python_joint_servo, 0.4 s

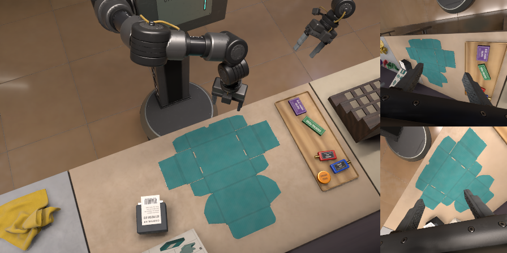R joints 119 -3 -111 94 -66 25 -132, 496 13 1221, 4 0 -100, 65 76 3, 80. L joints 16 92 -12 120 -66 27 107, 380 422 1180, 15 -55 -82, 39 80 -46, 79. Torso joints 909. Base. Camera 932 -322 2251, -36 16 -92, 39 92 1
right.servo_j([2.079, -0.051, -1.933, 1.633, -1.153, 0.436, -2.309])
right.gripper.move(0.080)
left.servo_j([0.283, 1.602, -0.210, 2.100, -1.147, 0.470, 1.862])
left.gripper.move(0.079)
torso.move(0.909)
base.move(0.000, 0.000, 0.000)

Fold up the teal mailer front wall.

right.servo_j([1.915, 0.056, -1.980, 1.635, -1.162, 0.235, -1.871])
right.gripper.move(0.060)
left.servo_j([0.675, 1.211, -0.554, 1.928, -1.280, 0.379, 1.431])
left.gripper.move(0.064)
base.move(0.000, 0.000, -0.001)
